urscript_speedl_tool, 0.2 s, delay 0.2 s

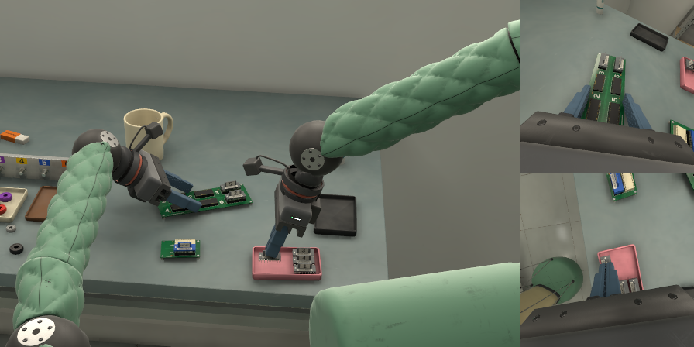R 41 890 1185, -31 95 0, 0 0 100, 1. L -116 925 1393, 77 59 25, 30 0 -95, 59. Camera 947, 1 53 85, 100 -2 0

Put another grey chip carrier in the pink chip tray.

speedl(in_tool([-0.003, 0.002, 0.017, 0.00, 0.00, 0.00]), a=5) # right
rq_move(254) # right
speedl(in_tool([-0.001, 0.000, -0.001, 0.00, 0.00, 0.00]), a=5) # left
rq_move(118) # left
